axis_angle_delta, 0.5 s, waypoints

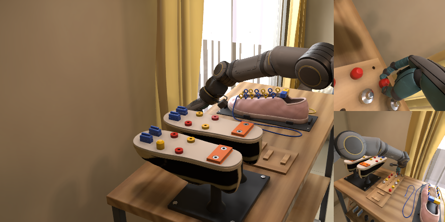R 683 -103 31, 0 0 -100, 92 40 0, 0, tips 8 29 103, 25 47 105, 5 36 58. Base. Camera 142 851 612, 50 -76 -42, -85 -53 -6

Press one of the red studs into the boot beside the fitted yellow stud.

position: -1.3 1.6 7.6; rotation: 0.29 -0.12 -0.95 0.1; thumb: 1.0 0.7 -0.1; index: -1.0 -0.6 -0.3; middle: 0.0 0.0 -0.4
base: 0.0 0.0 0.0
